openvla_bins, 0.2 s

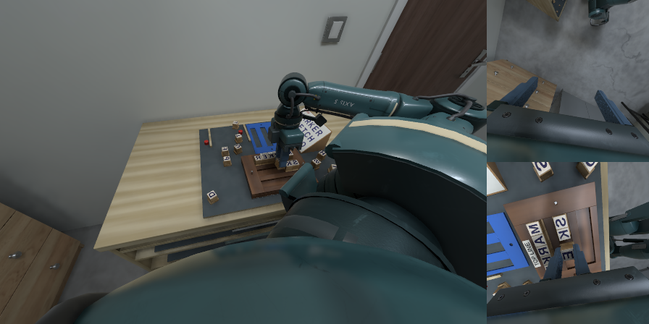R 116 -5 503, 2 77 64, 21 62 -76, 21. L -528 323 87, -1 69 73, 48 64 -60, 110. Base. Head -46 46. Camera 435, 0 -70 -72

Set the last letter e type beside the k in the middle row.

131 130 131 126 131 126 0 128 128 128 128 128 128 255 128 128 128 128 128
